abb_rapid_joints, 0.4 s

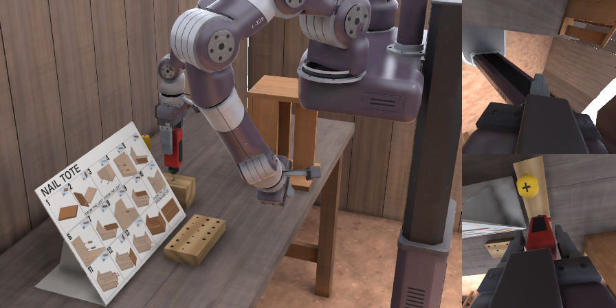R joints -11 83 13 49 0 33 9, 554 -94 942, 2 0 -100, 2 -100 0, 64. L joints 58 64 38 108 56 26 -119, 147 172 1007, -5 -76 -64, 4 -65 76, 0. Torso joints 978. Base. Camera -185 1350 1663, 33 -84 -42, -93 -36 0
T_ROB_R: MoveAbsJ [-10.8,83.3,12.7,49.1,0.1,33.5,9.5], vmax, fine, tool0;
T_ROB_R: g_MoveTo 64.1;
T_ROB_L: MoveAbsJ [58.0,64.4,38.3,108.4,56.1,25.9,-119.4], vmax, fine, tool0;
T_ROB_L: g_MoveTo 0.0;
Set_torso [978.1];
Set_base [0.0,0.0,0.0];

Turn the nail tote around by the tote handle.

T_ROB_R: MoveAbsJ [-11.7,66.1,20.7,65.8,-0.2,26.3,10.7], vmax, fine, tool0;
T_ROB_L: MoveAbsJ [57.9,64.3,38.4,108.4,56.2,25.9,-119.5], vmax, fine, tool0;
